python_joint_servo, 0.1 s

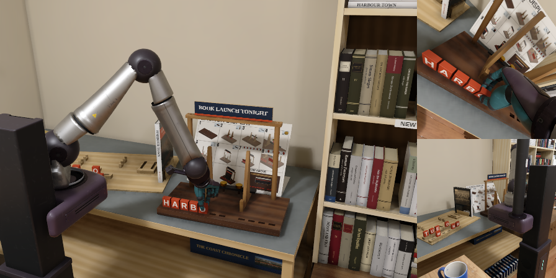R joints 52 49 -9 108 89 39 -141, 383 -324 62, 1 0 -100, 100 7 1, 12, tips 15 32 124, 24 60 125, 6 60 125, -10 43 56, -22 42 51. Torso joints 795. Base. Camera -788 -826 802, 86 35 -36, 38 -93 -1
arm.servo_j([0.905, 0.863, -0.153, 1.878, 1.547, 0.678, -2.461])
arm.gripper.move(0.012)
arm.move_thumb(0.015, 0.032, 0.124)
arm.move_index(0.024, 0.060, 0.125)
arm.move_middle(0.006, 0.060, 0.125)
arm.move_ring(-0.010, 0.043, 0.056)
arm.move_little(-0.022, 0.042, 0.051)
torso.move(0.795)
base.move(0.000, 0.000, 0.000)

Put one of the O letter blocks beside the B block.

arm.servo_j([0.901, 0.846, -0.158, 1.885, 1.531, 0.680, -2.441])
arm.gripper.move(0.020)
arm.move_thumb(0.015, 0.027, 0.124)
arm.move_index(0.024, 0.065, 0.125)
arm.move_middle(0.006, 0.065, 0.125)
arm.move_ring(-0.010, 0.043, 0.055)
